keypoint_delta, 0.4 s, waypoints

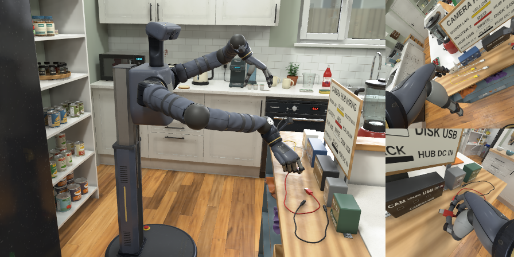R 414 561 1212, 36 92 14, 37 0 -93, 4, tips 18 34 106, 20 59 108, 7 46 62, -10 43 55, -22 42 51. L 312 277 1583, 0 100 0, -99 0 12, 96, tips 15 12 123, 21 -106 124, 4 -106 125, -13 -107 122, -28 -104 102. Base. Camera 607, 0 30 95, 100 -1 0

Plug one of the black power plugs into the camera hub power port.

R508504544514500470499501475t501512493i501487492m500500499r500500501l500500500 L500500500
